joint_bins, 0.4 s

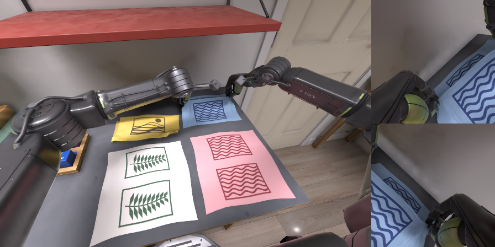R joints 84 64 -80 95 -111 51 -154, 593 -327 52, 18 3 -98, 97 18 19, 0, tips 17 49 120, 24 58 125, 4 61 123, -12 56 122, -28 58 110. L joints 90 1 -87 76 43 -73 71, 590 -118 54, 20 -4 -98, -96 18 -21, 0, tips 18 -50 120, 18 -61 126, 4 -50 123, -12 -50 122, -28 -52 110. Torso joints 275. Base. Head -12 45. Camera 102 -19 426, 69 -14 -71, -21 -98 0

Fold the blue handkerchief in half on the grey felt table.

127 131 129 132 125 123 131 0 128 128 128 128 128 128 128 128 128 128 128 128 128 128 128 129 128 128 130 125 127 130 0 128 128 128 128 128 128 128 128 128 128 128 128 128 128 128 128 128 128 128 128 128
